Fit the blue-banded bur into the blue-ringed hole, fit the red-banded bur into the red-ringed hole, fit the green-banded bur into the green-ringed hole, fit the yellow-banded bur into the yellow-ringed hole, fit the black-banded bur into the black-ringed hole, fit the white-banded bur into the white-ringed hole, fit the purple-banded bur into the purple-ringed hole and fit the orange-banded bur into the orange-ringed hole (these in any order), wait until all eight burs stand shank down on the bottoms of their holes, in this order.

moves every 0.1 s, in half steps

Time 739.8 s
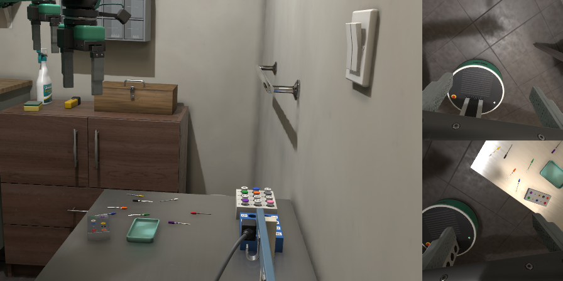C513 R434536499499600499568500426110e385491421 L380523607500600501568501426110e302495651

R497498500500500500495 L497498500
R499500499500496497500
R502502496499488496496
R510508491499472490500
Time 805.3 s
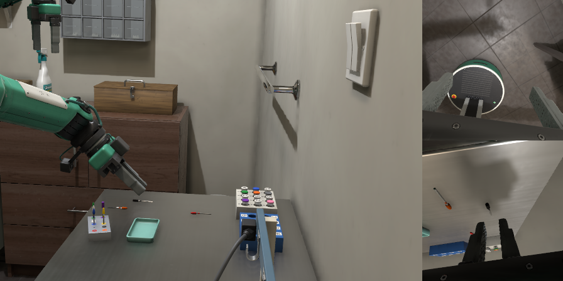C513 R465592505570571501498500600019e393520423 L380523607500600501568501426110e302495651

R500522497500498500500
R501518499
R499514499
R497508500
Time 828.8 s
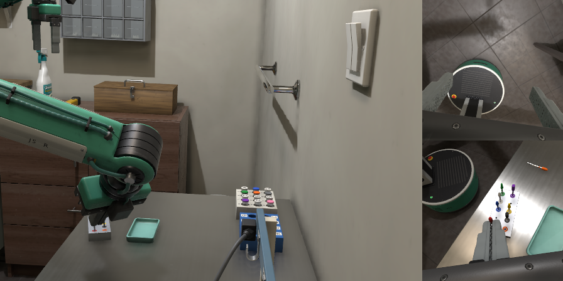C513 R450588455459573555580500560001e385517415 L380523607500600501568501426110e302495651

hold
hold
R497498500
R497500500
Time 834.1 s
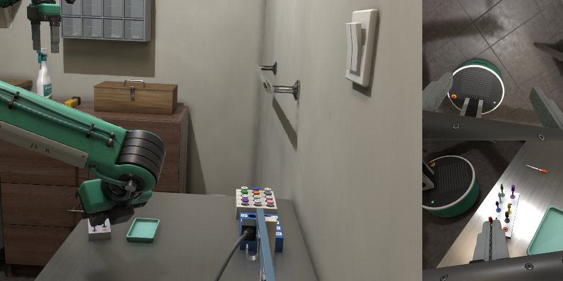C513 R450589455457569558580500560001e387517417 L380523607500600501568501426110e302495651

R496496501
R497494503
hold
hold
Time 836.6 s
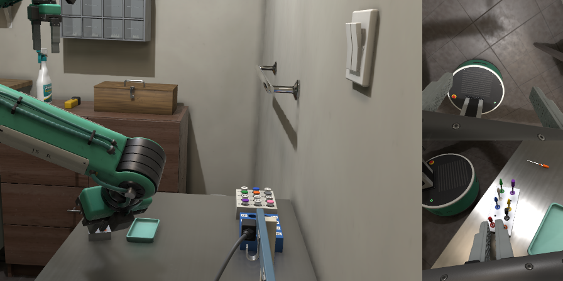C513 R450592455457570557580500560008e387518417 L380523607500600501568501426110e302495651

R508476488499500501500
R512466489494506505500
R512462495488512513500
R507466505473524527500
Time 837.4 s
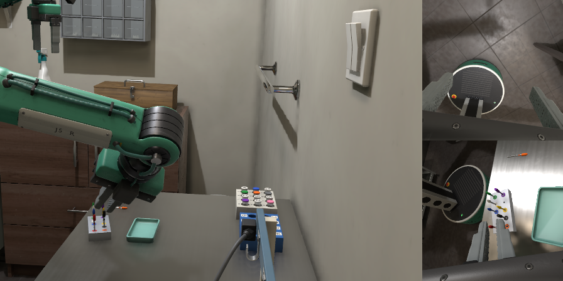C513 R453581457449572547586545525013e391519421 L380523607500600501568501426110e302495651

R496490538451540535500e527500530 Le506502495
R495492542451542535500
R494490545451542533503
R493498546447542531500
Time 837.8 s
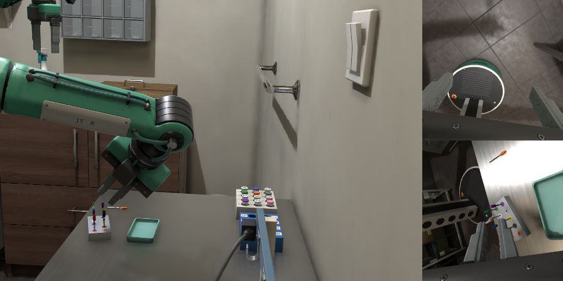C513 R453580465443573537572566480016e395519426 L380523607500600501568501426110e302495651

R496498549446542529503
R494500551446542527500
R493504552447542525503
R494506551446542524500
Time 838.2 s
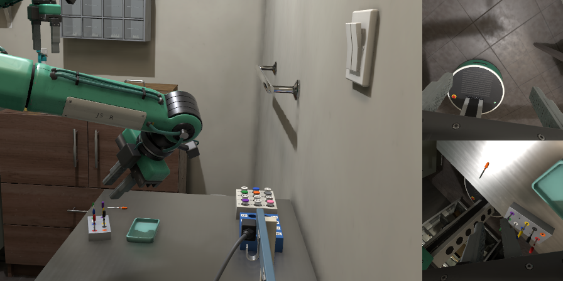C513 R453581476437573526546562437022e400520433 L380523607500600501568501426110e302495651

R496508549444542521503
R494512548442540519500
R494514545441540518503e532502557
R495516542442540516500e530502558
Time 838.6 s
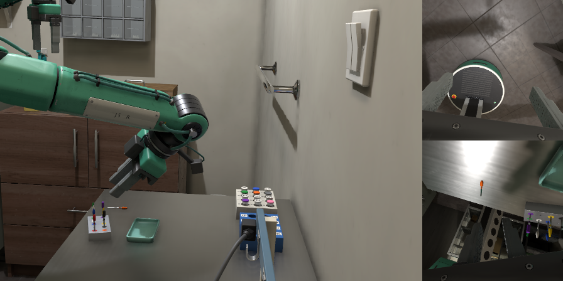C513 R452584486432572515515533407028e406521442 L380523607500600501568501426110e302495651

R495516537446538511500e524500551
R495522528457530509500e520510547
R497522521471520504500e515508538
R496520514486510502500e512510529
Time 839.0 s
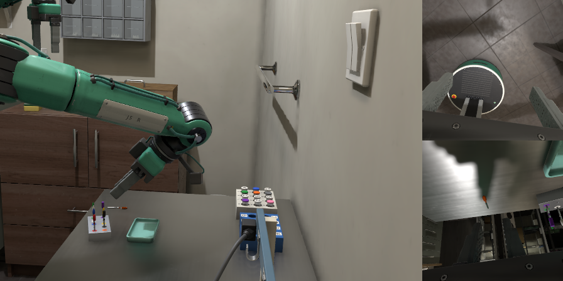C513 R452589492430571507493502400028e410521451 L380523607500600501568501426110e302495651

R495514507
R496508501
hold
hold
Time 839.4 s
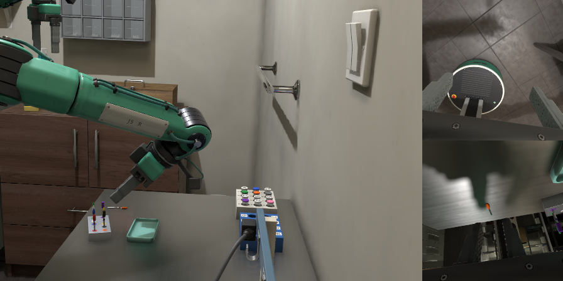C513 R452591493429571506491500400028e410522452 L380523607500600501568501426110e302495651

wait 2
R497506500500500500490
R497516500500498500500
R496520501
R496516501499498499500
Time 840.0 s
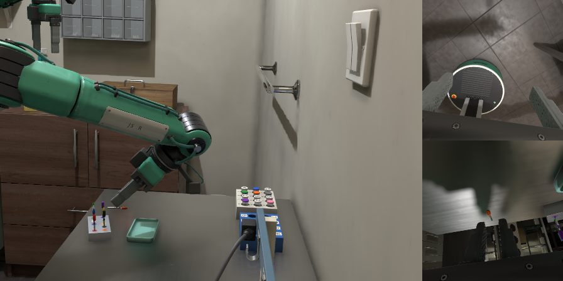C513 R452594493429570506492500400018e411523453 L380523607500600501568501426110e302495651

R496512501
R496508501
hold
hold
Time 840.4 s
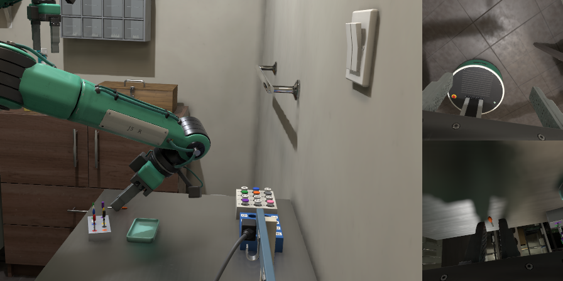C513 R452596493430571505493500400018e411524454 L380523607500600501568501426110e302495651

hold
R497500500
R497498500
hold
R497500500500500500482
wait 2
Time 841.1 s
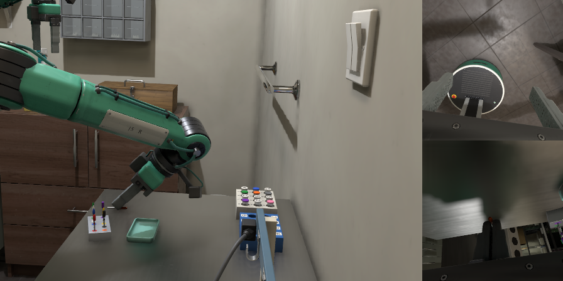C513 R452596493429571505493500400001e411524454 L380523607500600501568501426110e302495651

hold
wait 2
R497486497
R498472494504496499500
R500458484520484496500
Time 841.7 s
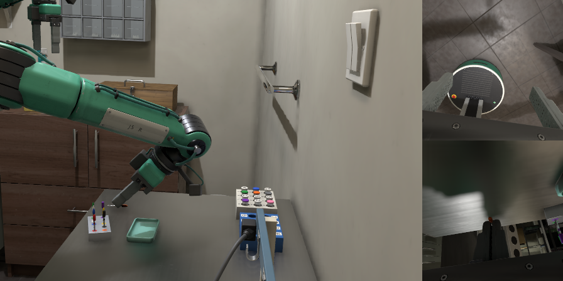C513 R452594493429571505494501400001e411523453 L380524607500600501568501426110e302495651

R502456475536472495500
R502460466547462493500
R502470466554456492500
R502476466554454489500
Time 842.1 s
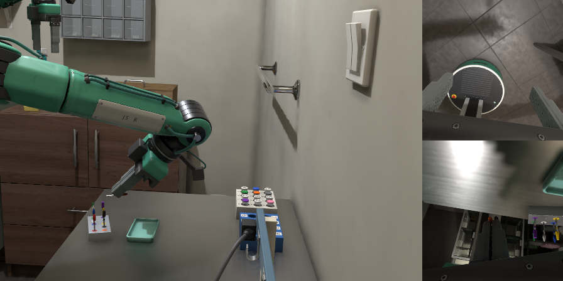C513 R453586486431572510519532407001e408522446 L380523607500600501568501426110e302495651

R504480465553456490500
R502482463552456489500
R504484462550456487500
R504486462549456486500
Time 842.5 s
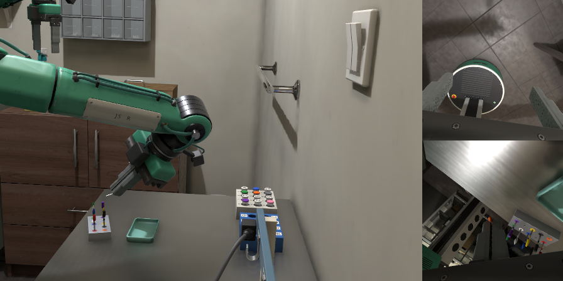C513 R454583480433573516545557431001e405521440 L380523607500600501568501426110e302495651

R505488461551456485500e495496488
R505490461551456485500e495494491
R504492462549456483500
R504494462548456482500
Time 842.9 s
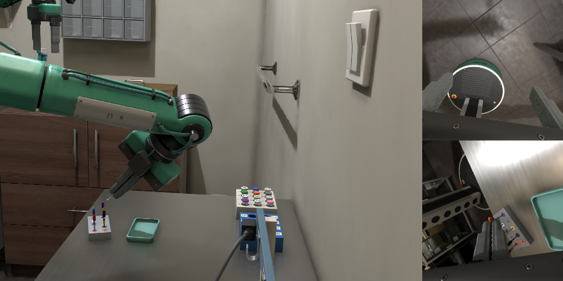C513 R456581471436573522570568479001e402520436 L380523607500600501568501426110e302495651

R505496463548456482500
R505498466548456482500
R503500468547456480500
R503500470547456477500
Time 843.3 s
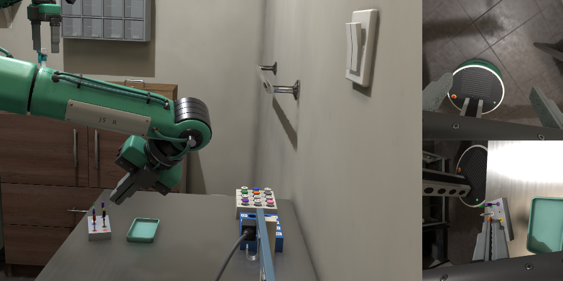C513 R457581463438573528578557525001e401521434 L380523607500600501568501426110e302495651

R500500473547456477500
R500502476547456477500
R499504477545454476500
R498508480544456474500
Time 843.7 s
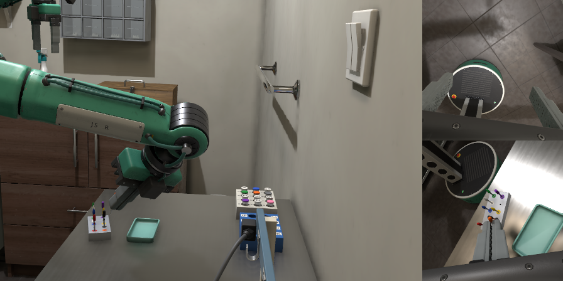C513 R458582458441573533571528565001e399522432 L380523607500600501568501426110e302495651

R495508486540460475500
R492510488531470481500
R491512492521480487500
R489512496510490494500
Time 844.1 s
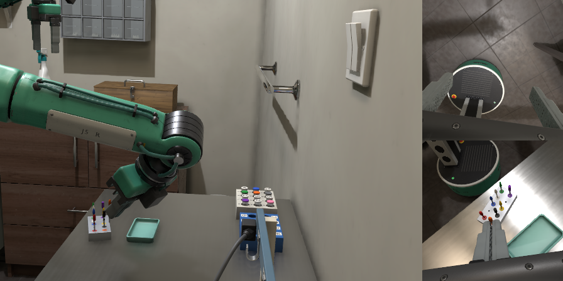C513 R457585455443573537557503582001e398522429 L380523607500600501568501426110e302495651

R490510501
R491506502
hold
hold
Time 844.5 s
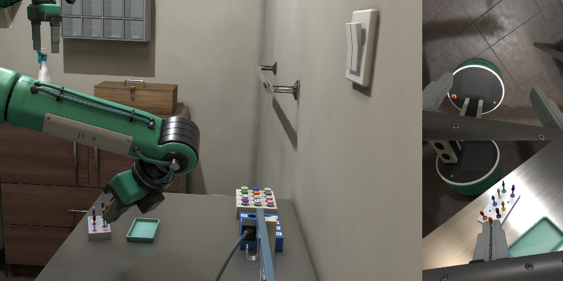C513 R456587455443573537555500584001e397522429 L380523607500600501568501426110e302495651

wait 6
R494500502
R490502504
R490504504
R491502502
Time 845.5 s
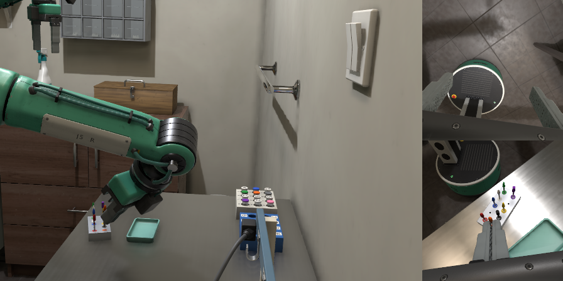C513 R455588456443573537555500584001e396522428 L380523607500600501568501426110e302495651

R494502502
hold
R497500500
R497500500
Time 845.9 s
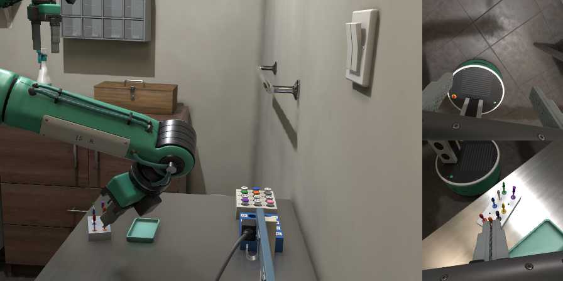C513 R455589456443573537555500584001e396522428 L380523607500600501568501426110e302495651

R497500500
R497500500
R497502500
hold
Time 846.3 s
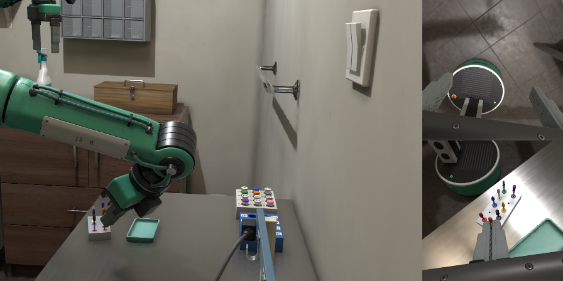C513 R455589456443573537555500584001e397522428 L380523607500600501568501426110e302495651

hold
R497498500
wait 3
R496502501
R497506500
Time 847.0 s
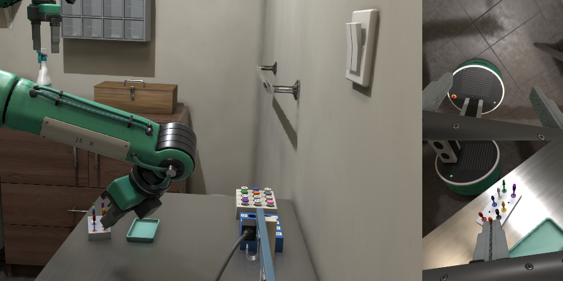C513 R455590456443573537555500584001e397522428 L380523607500600501568501426110e302495651

R497506500
R497504500
R497502500
R497502500
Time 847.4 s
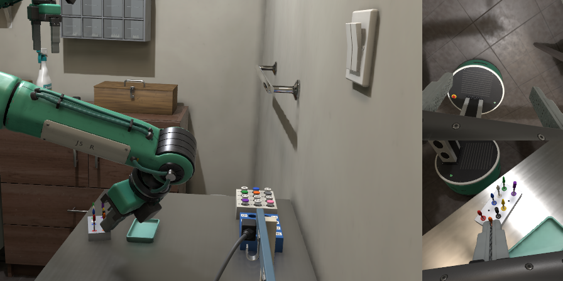C513 R455592456443573537555500584001e397523429 L380523607500600501568501426110e302495651

hold
R497498500500500500514
R496498501500500500508
hold
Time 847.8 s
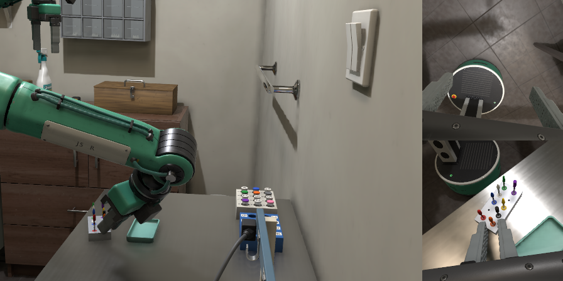C513 R455592456443573537555500584012e397523429 L380523607500600501568501426110e302495651

R497498500
R499496499
R504486496
R512474492
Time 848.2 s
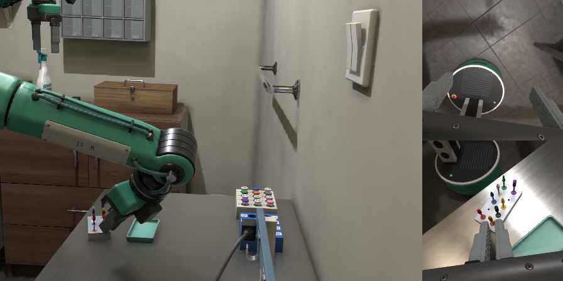C513 R455591456443573537555500584008e397523429 L380523607500600501568501426110e302495651

R516456488
R519444486
R515440490
R509444492500500500524e512486513
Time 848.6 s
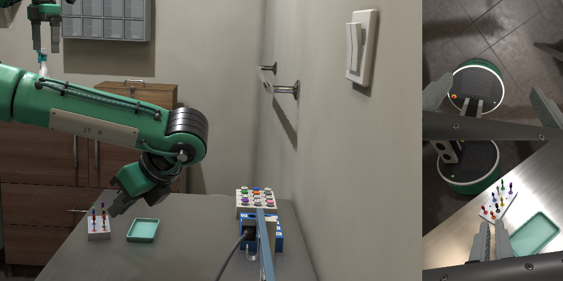C513 R459583453443573537555500583008e399522431 L380523607500600501568501426110e302495651

R503452495
R501458499500500500540
R499462501500500500526e504484504
R497460500500500500531e505470506 Le506500495
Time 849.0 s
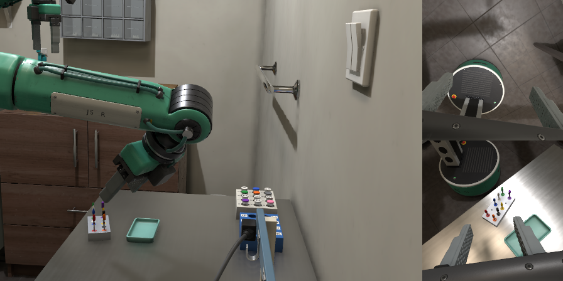C513 R460573452443573537555500583058e399519431 L380523607500600501568501426110e302495651

R497458500e505466506 Le506502495
R496460501500500500531e504470507 Le504504496
R496468501e504474510
R497478500e505480512
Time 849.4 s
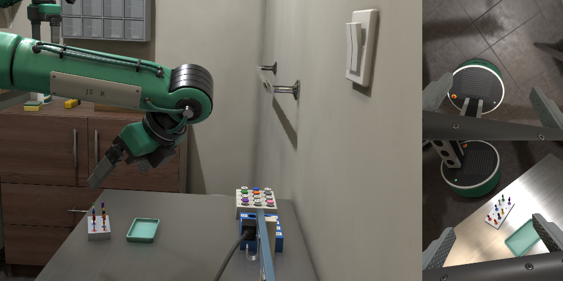C513 R460567453443573537555500583110e399512431 L380523607500600501568501426110e302495651

R497488500
hold
hold
hold
R494496500
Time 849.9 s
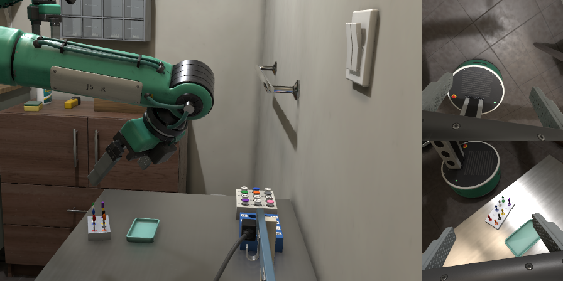C513 R460565452443573538555500583110e399511431 L380523607500600501568501426110e302495651

hold
hold
hold
hold
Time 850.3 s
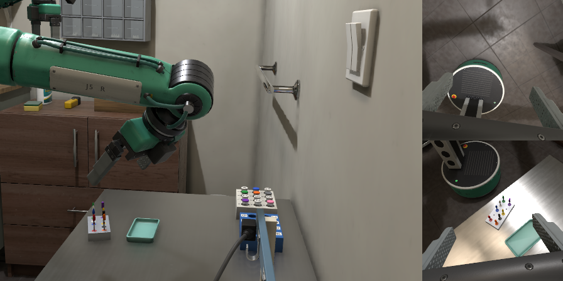C513 R460565452443573538555500583110e399511431 L380523607500600501568501426110e302495651

hold
hold
hold
hold
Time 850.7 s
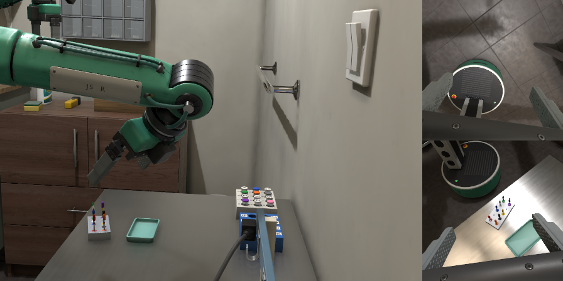C513 R460565452443573537555500583110e399511431 L380523607500600501568501426110e302495651

done
